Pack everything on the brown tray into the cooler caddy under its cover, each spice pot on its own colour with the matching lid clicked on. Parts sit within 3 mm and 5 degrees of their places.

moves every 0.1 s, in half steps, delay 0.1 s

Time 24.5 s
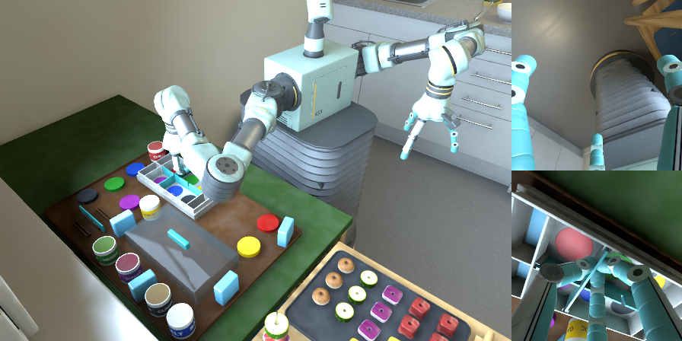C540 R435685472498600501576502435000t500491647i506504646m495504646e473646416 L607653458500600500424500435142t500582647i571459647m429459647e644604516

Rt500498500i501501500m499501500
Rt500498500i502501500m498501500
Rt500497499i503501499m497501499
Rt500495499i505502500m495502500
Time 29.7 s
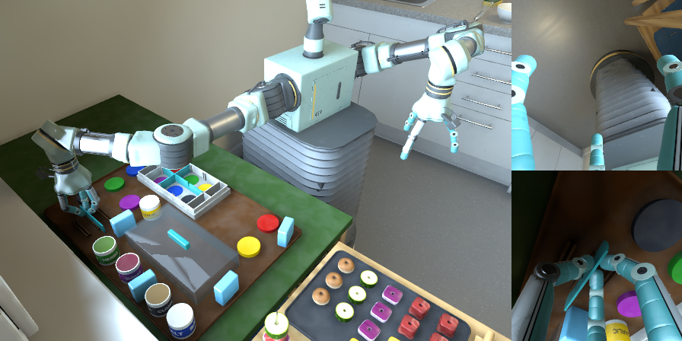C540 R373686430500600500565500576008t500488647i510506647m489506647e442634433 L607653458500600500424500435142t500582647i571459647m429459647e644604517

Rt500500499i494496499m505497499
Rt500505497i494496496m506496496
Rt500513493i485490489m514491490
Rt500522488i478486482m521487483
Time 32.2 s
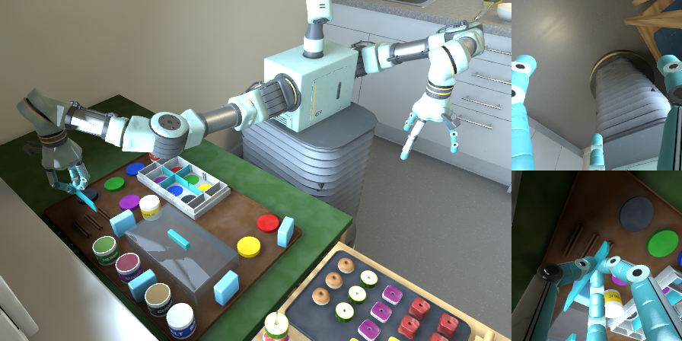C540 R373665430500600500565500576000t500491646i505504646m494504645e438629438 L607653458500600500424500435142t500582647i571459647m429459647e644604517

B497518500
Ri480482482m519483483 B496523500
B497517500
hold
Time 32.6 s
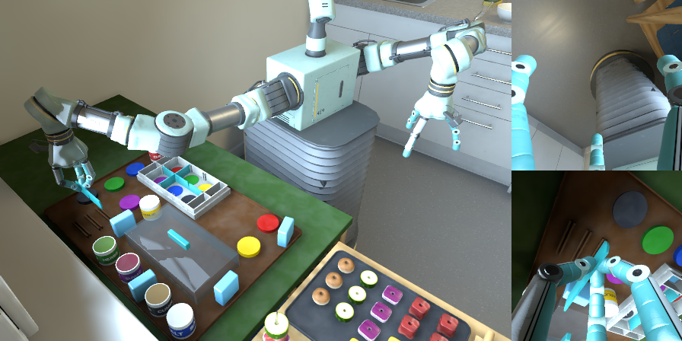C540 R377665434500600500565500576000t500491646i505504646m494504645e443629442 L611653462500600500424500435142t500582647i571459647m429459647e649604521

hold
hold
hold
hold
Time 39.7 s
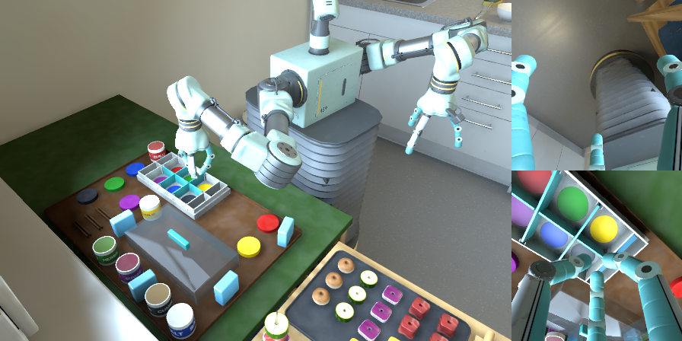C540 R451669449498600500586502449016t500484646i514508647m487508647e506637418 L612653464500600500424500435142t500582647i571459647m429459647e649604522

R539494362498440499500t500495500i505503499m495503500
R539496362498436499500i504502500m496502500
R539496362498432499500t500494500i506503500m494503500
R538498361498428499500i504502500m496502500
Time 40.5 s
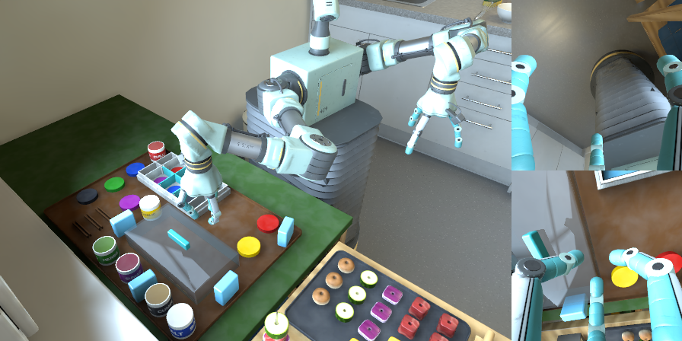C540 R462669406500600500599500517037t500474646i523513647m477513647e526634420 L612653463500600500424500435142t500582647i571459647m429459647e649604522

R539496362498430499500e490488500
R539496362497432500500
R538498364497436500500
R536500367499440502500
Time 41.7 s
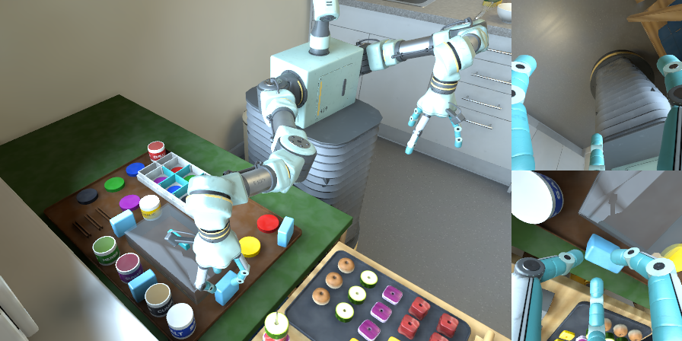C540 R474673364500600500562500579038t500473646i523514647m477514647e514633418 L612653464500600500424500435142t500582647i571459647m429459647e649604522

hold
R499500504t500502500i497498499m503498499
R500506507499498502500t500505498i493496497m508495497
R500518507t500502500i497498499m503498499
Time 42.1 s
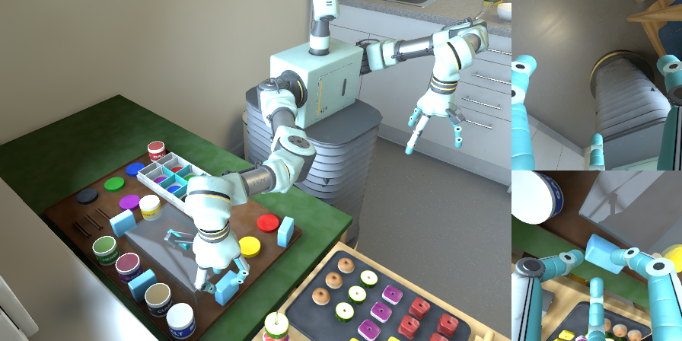C540 R474673364500600500562500579036t500474646i522513646m478513646e514633418 L612653464500600500424500435142t500582647i571459647m429459647e649604522

R500528507t500499501i501501501m498501501
R499530504
R500528503m497502501
hold
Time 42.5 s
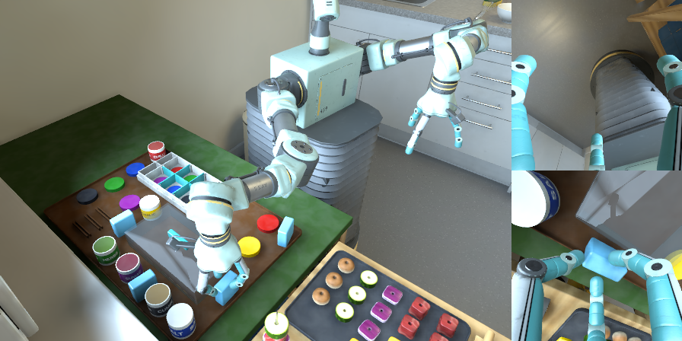C540 R474677364500600500561500579034t500475647i521513646m478512647e515636418 L612653464500600500424500435142t500582647i571459647m429459647e649604522

R499508504
hold
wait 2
Rt500505500i497498500m503498500
R500496503t500506500i496497500m504498500
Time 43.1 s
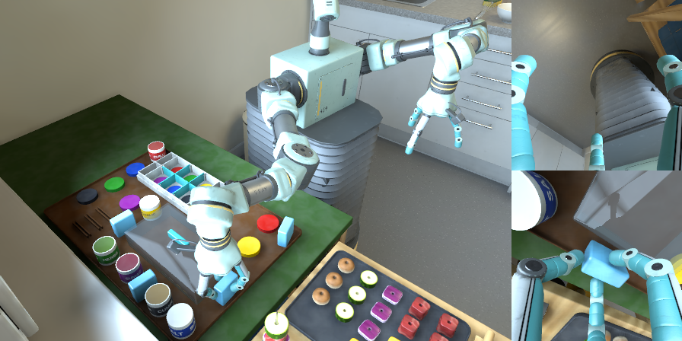C540 R474679364500600500561500579035t500474647i522513647m478513647e516638418 L612653464500600500424500435142t500582647i571459647m429459647e649604522

Rt500506500m504498500
Rt500506500i496497500m504497500
Rt500503499i497498499m503498499
Rt500506497i492496496m508496496
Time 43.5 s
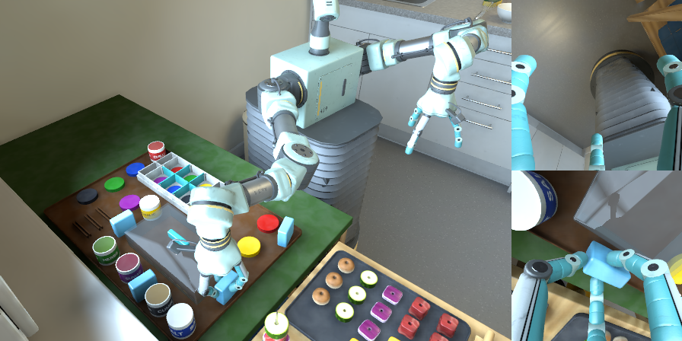C540 R474679364500600500561500579027t500480647i519511647m480511647e516638418 L612653464500600500424500435142t500582647i571459647m429459647e649604522

Rt500509495i487493493m512493493
Rm513493493
Rm512494494
hold
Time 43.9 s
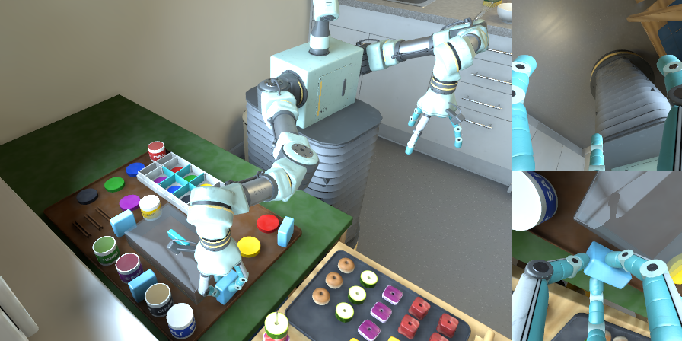C540 R474679364500600500561500579024t500482646i518510646m482510646e516638418 L612653463500600500424500435142t500582647i571459647m429459647e649604522

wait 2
R500476503
R500452503
R500418503
R498394509i487495494
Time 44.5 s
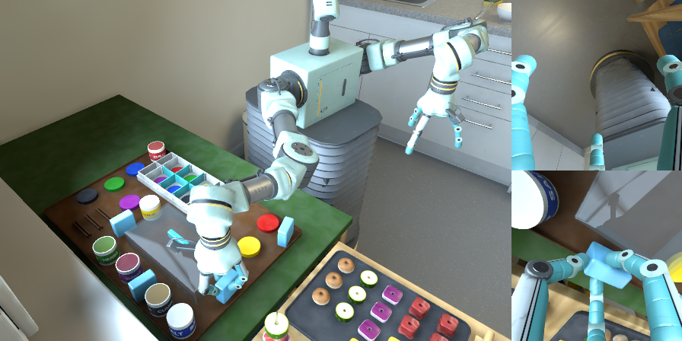C540 R474677364500600500561500579024t500482646i518510646m482510646e516637418 L612653463500600500424500435142t500582647i571459647m429459647e649604522

R488394536
R476408569
R467438602500502500500
R461464623
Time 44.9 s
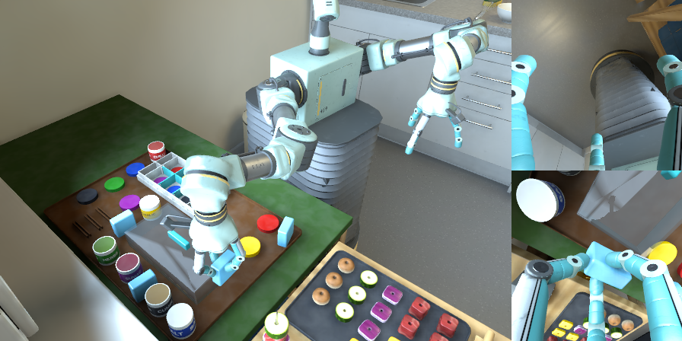C540 R473663367500600499561501579024t500482646i518510646m482510646e515625420 L612653464500600500424500435142t500582647i571459647m429459647e649604522

R458484635
R454494640503502500500t500507497m513495495e538478513
R453498642503502500500
R453500642503504500500
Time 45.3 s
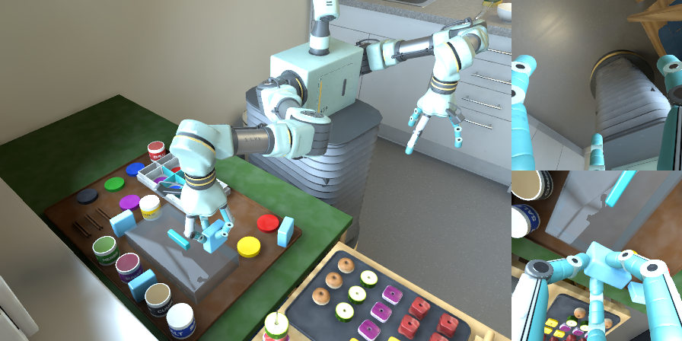C540 R466658386500600499562501579024t500482646i518510646m482510646e523618423 L612653464500600500424500435142t500582647i571459647m429459647e649604522

R454498643
R456498641
R456496641500502500500
R455500638
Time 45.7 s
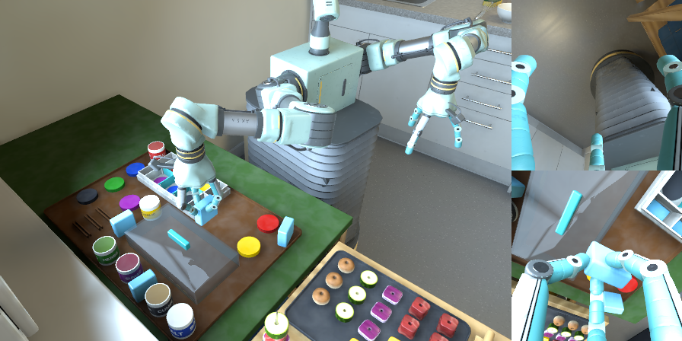C540 R459659407500600499563500578024t500482646i518510646m482511646e525614424 L612653464500600500424500435142t500582647i571459647m429459647e649604522

R456516631500504500500e470490497
R462534616
R472550586i487495494m514495494
R484554553502502501500
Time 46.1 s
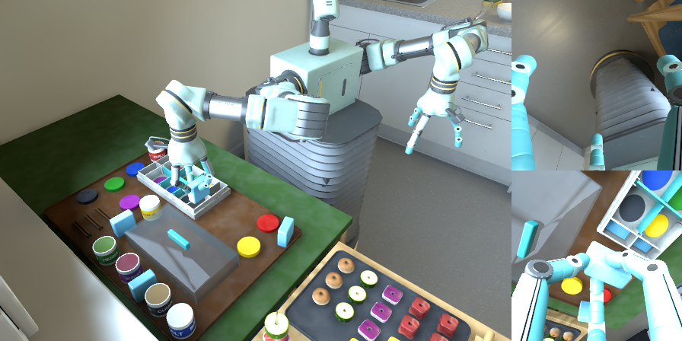C540 R452661427500600499564501577024t500482646i518510646m482511646e520610425 L612653464500600500424500435142t500582647i571459647m429459647e649604522

R493542527
hold
hold
hold
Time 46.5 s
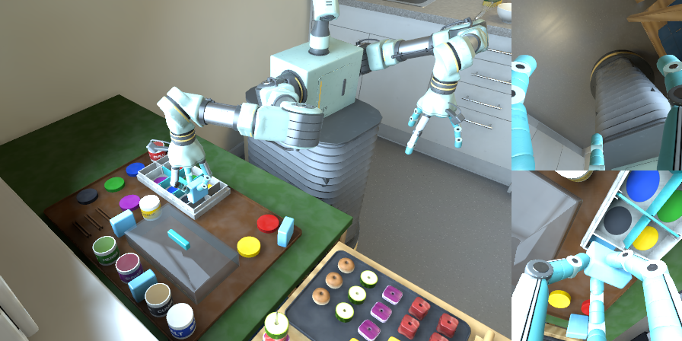C540 R449668433500600499565501576024t500482646i518510646m482511646e518614423 L612653463500600500424500435142t500582647i571459647m429459647e649604522

hold
R497504500502502497500
R496514499505504494500
R496532499505504494500
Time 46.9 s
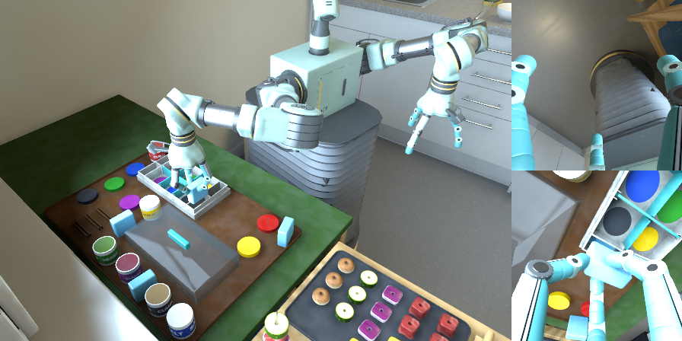C540 R449669433500600500565500576024t500482646i518510646m482511646e518615423 L612653464500600500424500435142t500582647i571459647m429459647e649604522

R497546500
R499550502t500506497i486495493m514495493
R500544503
R500528503
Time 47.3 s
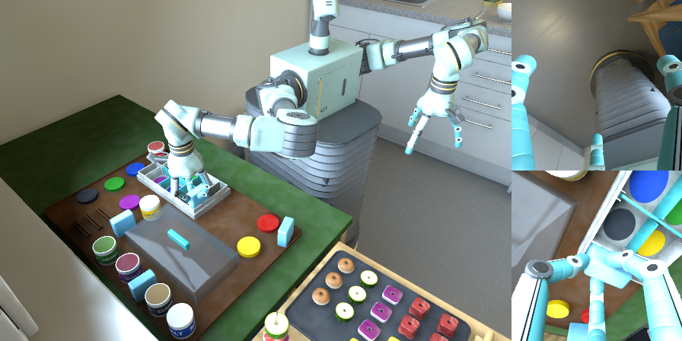C540 R449676433503600502566497575024t500482646i518510646m482511646e516619421 L612653463500600500424500435142t500582647i571459647m429459647e649604522

R500514503
hold
hold
hold
hold
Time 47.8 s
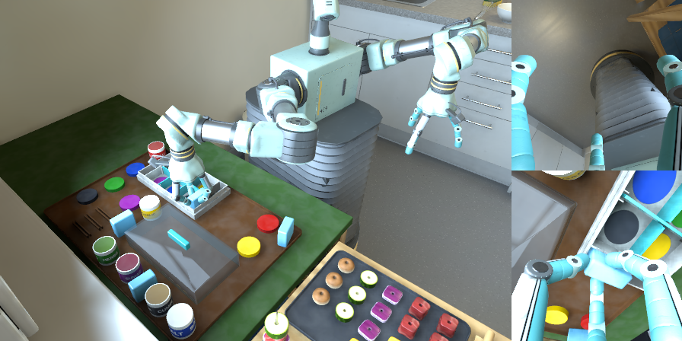C540 R449679433503600502566497575024t500482646i517510646m482511646e516622420 L612653464500600500424500435142t500582647i571459647m429459647e649604522

Rt500504499i490497496m510497496
Rt500501500i496499499m504499499
Rt500499500i501500500m499500500
Rt500498500i502501500m498501500
Rt500497500i503502500m498502500
Rt500496500i503502500m497502500
Rt500490500i507504500m493504500
Rm494503500
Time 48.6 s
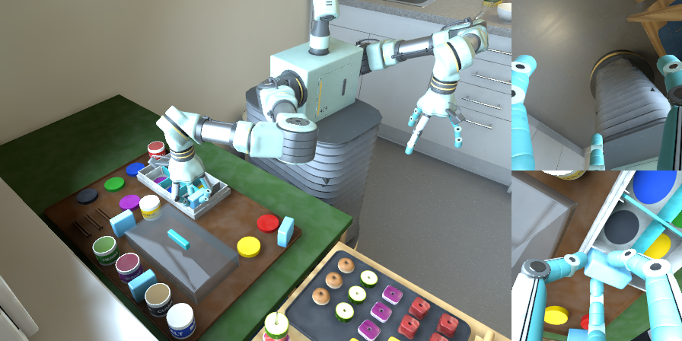C540 R449679433503600502566497575031t500479646i521512646m479513646e516622420 L612653464500600500424500435142t500582647i571459647m429459647e649604522

Rm496502500
Rt500497500
hold
hold
hold
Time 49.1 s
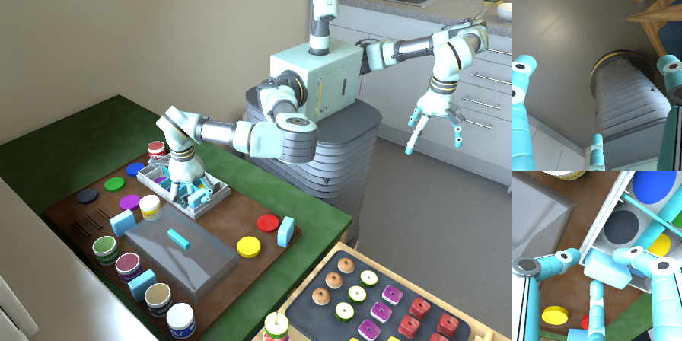C540 R449679433503600502566497575045t500469646i527515646m473515646e516622420 L612653464500600500424500435142t500582647i571459647m429459647e649604522

R499476502
R493456500
R462446487500502500500
R423454473
R388470460499504502500
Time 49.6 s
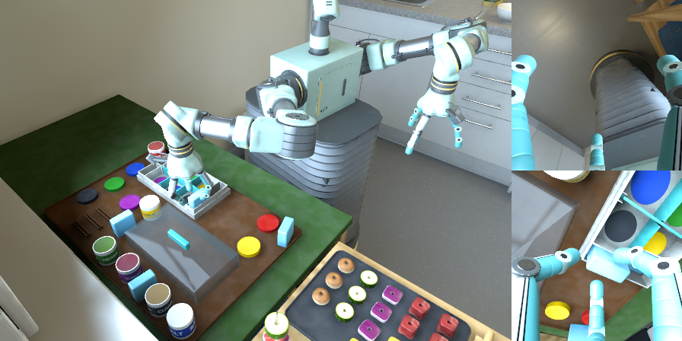C540 R448674432503600502566497575046t500469646i527515646m473515646e515618421 L612653464500600500424500435142t500582647i571459647m429459647e649604522

R367484452499506502500t500502500i499499500m502499500e378514500
R359492448498506503500i496498499m504498499e370526504
R358496447498506503500i499499500m501499500
R359496448496506505500t500502499i496498499m503498499
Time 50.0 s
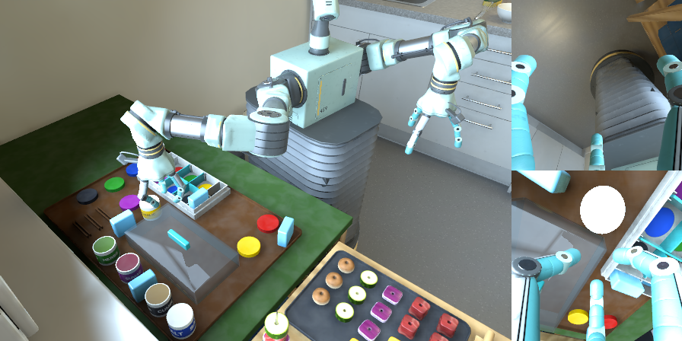C540 R429671425502600502568497573043t500471646i526515646m475515646e497618421 L612653463500600500424500435142t500582647i571459647m429459647e649604522

R365500450495506504500t500499501i501501501m499501501
R385506460t500503499i496498499m504498499
R411512469496504502500t500499501i501501501m499501501
R444510481
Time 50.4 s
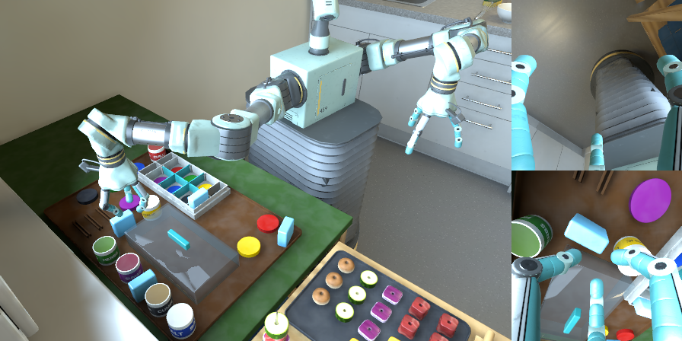C540 R409671417501600501570499571040t500471646i524514646m476514646e476622425 L612653464500600500424500435142t500582647i571459647m429459647e649604522

Ri502501501
R490500497
hold
hold
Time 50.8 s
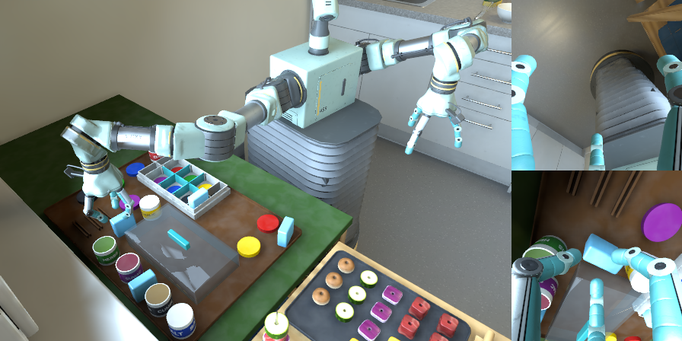C540 R402673414501600500571499570041t500471647i524514647m475514647e469624427 L612653464500600500424500435142t500582647i571459647m429459647e649604522

hold
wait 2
R500514503
R499530502
R499538502
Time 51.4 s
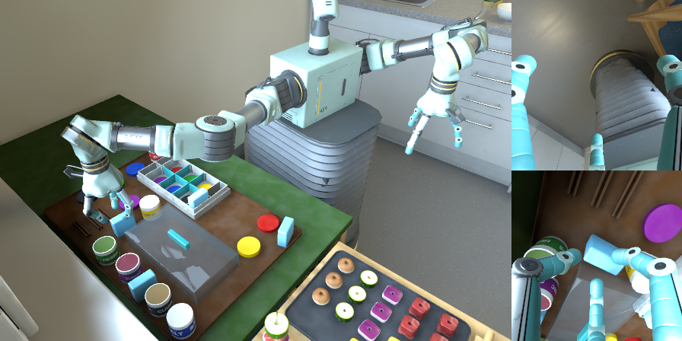C540 R401673414500600500571500570041t500471647i524514647m475514647e469625427 L612653464500600500424500435142t500582647i571459647m429459647e649604522

R498536503
R499524504
hold
hold
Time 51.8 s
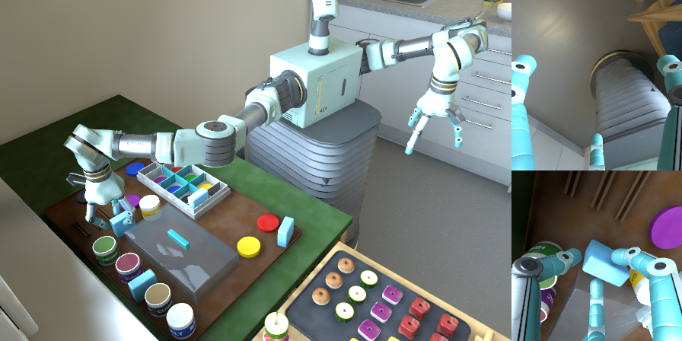C540 R401679414500600500571500570041t500471647i524514647m475514647e469628426 L612653463500600500424500435142t500582647i571459647m429459647e649604522

hold
hold
Rt500504500i496498500m504498500
Rt500505500m504497500
Rt500505500i496497500m505497500
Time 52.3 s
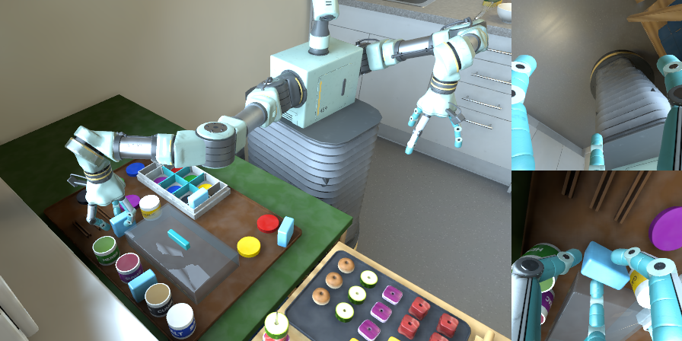C540 R401680414500600500571500570038t500473647i523514647m477514647e469628426 L612653464500600500424500435142t500582647i571459647m429459647e649604522

Rt500505500i496497500m505497500
Rt500505500i496497500m505497500
Rt500505500i495498500m505497500
Rt500502499i497499499m503498499
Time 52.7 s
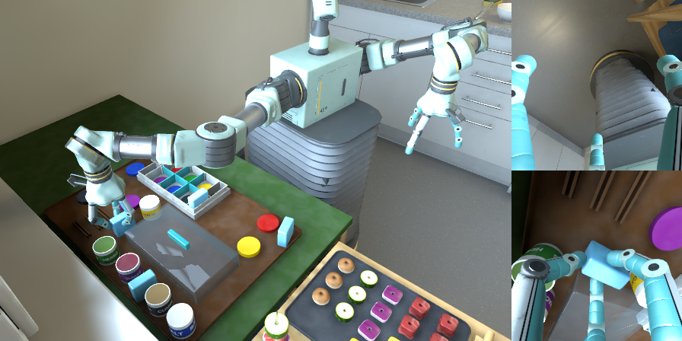C540 R401680414500600500571500570028t500478647i520511647m481511647e469628426 L612653464500600500424500435142t500582647i571459647m429459647e649604522

Rt500505497i492496496m508496496
Rt500508496i488493493m512493493
Rt500510496i487493493m513493493
hold
hold
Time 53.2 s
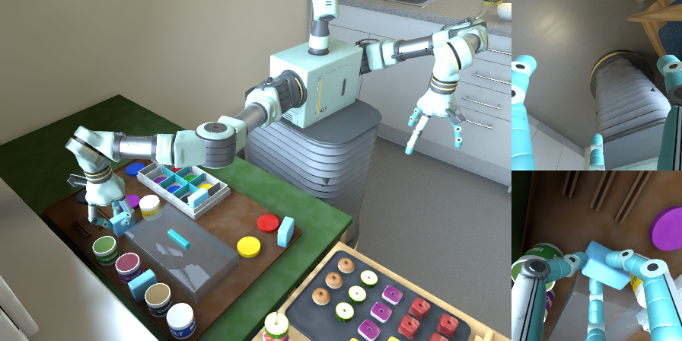C540 R401680414500600500571500570025t500479646i518510646m482510646e469628426 L612653463500600500424500435142t500582647i571459647m429459647e649604522

R500476503
R502452501t500508496
R502418501
R501396508
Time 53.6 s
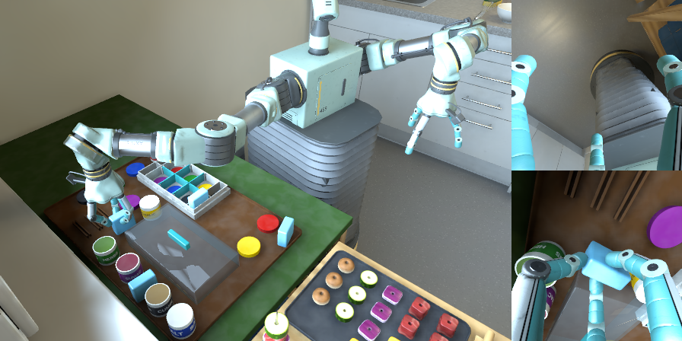C540 R401677414500600500571500570025t500480646i518510646m482510646e469627427 L612653463500600500424500435142t500582647i571459647m429459647e649604522

R505404544
R508426583500498500500e516450509
R511456620500496500500
R514476639
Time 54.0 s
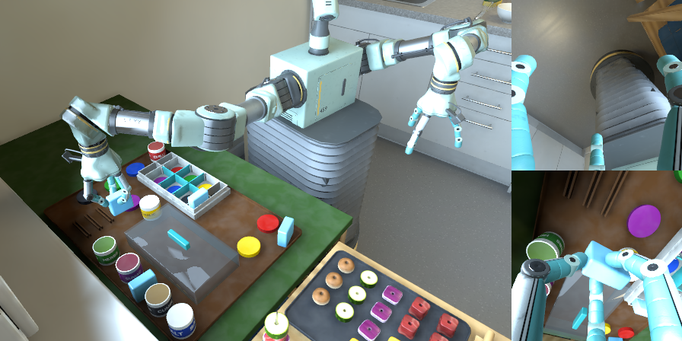C540 R402664421500600500571500571025t500480646i518510646m482510646e470618429 L612653464500600500424500435142t500582647i571459647m429459647e649604522

R516488646500494500500
R517494649500494500500
R517498649501492498500t500508497m513495494
R517500649
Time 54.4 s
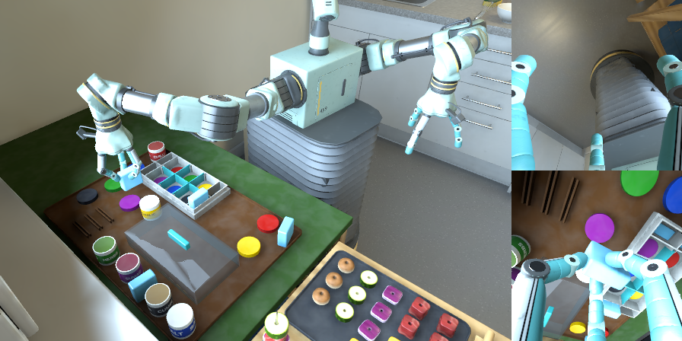C540 R404662442500600499569501573025t500480646i518510646m482510646e472612430 L612653464500600500424500435142t500582647i571459647m429459647e649604522

R516508646503494500500e476482519
R515518635502494501500e473492517
R512532606502494501500e473508510
R508542570
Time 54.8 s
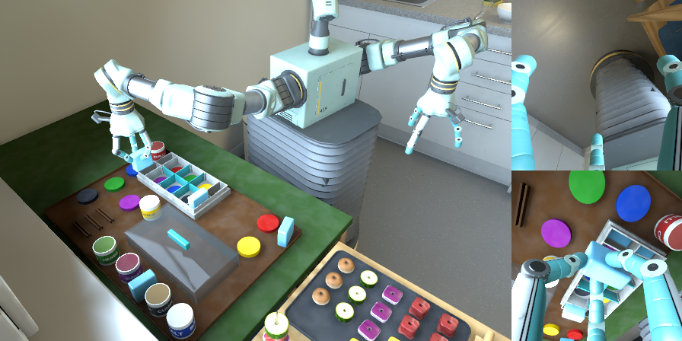C540 R406664464500600499566501575025t500480646i518510646m482510646e468608433 L612653464500600500424500435142t500582647i571459647m429459647e649604522

R504536538
hold
hold
hold
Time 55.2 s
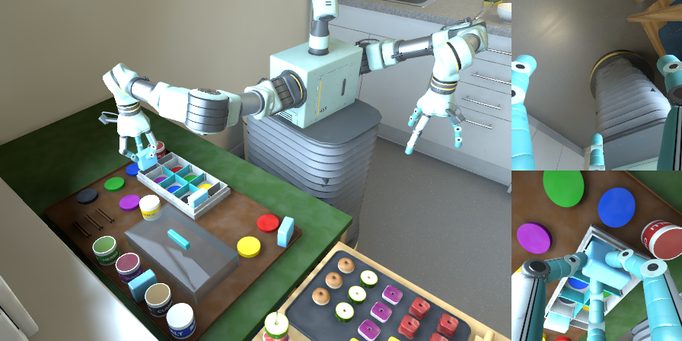C540 R406669470500600500565500576025t500480646i518510646m482510646e466610434 L612653463500600500424500435142t500582647i571459647m429459647e649604522

hold
hold
R499504502502498497500
R499514502504498495500
R499532502
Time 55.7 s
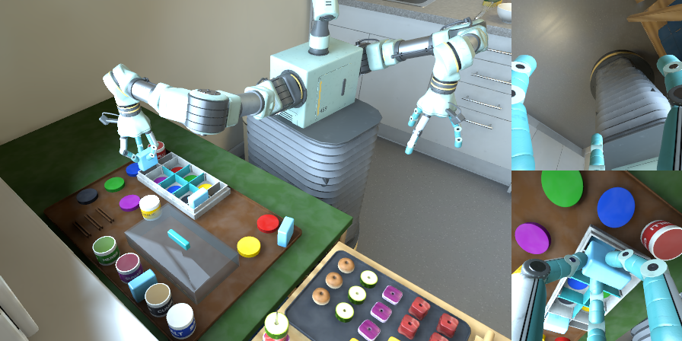C540 R406670470500600500565499576025t500480646i518510646m482510646e465610434 L612653464500600500424500435142t500582647i571459647m429459647e649604522

R500548503
R500552503
R500544503
R500528503
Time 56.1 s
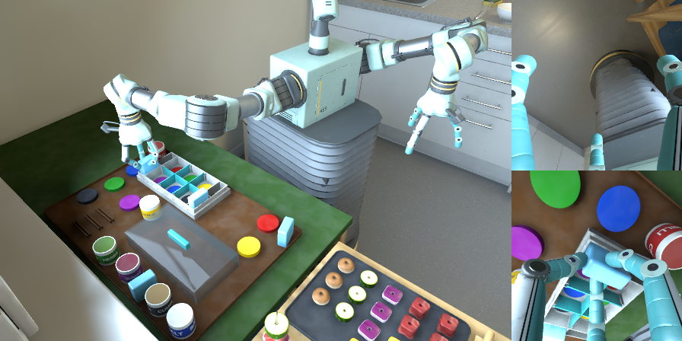C540 R406677470502600502565498576025t500480646i518510646m482510646e464614433 L612653464500600500424500435142t500582647i571459647m429459647e649604522

hold
hold
hold
hold
Rt500506498i490496496m510496495
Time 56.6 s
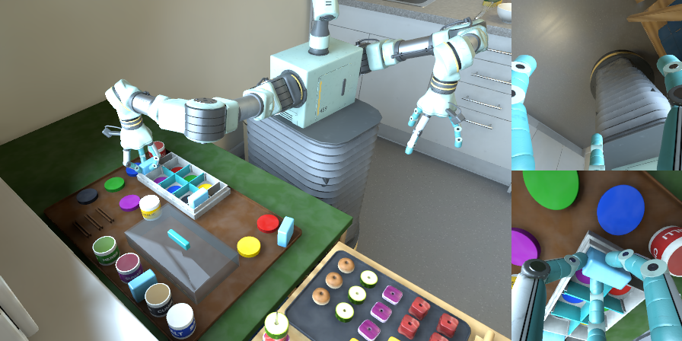C540 R406679470502600502565498576027t500479646i519511646m482511647e464615432 L612653464500600500424500435142t500582647i571459647m429459647e649604522

Rt500502500i497499499m503499499
Rt500499500i501500500m499500500
Rt500498500i502501500m498501500
Rt500496500i503501500m497501500
Rt500496500i503502500m497502500
R500498503t500493500i506504500m493504500
Rt500494500
hold
